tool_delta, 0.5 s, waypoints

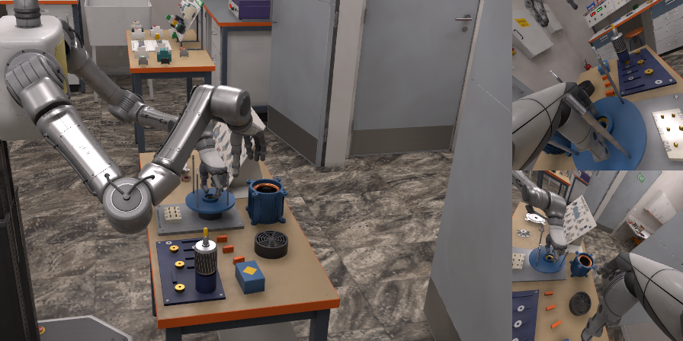R -10 656 1425, 0 100 0, 43 0 90, 104, tips 9 -10 133, 25 112 135, 7 113 135, -11 113 131. L -114 880 1663, -2 99 -14, -60 11 80, 23, tips 15 -23 122, 17 -77 124, 7 -47 76, -11 -45 67. Base. Camera 963, 2 43 90, 100 -4 0

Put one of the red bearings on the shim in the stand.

R500500500t500500500i500500500r500500500 L505501423500500500499t501499501i500501500m500500503r500501504 B500500500
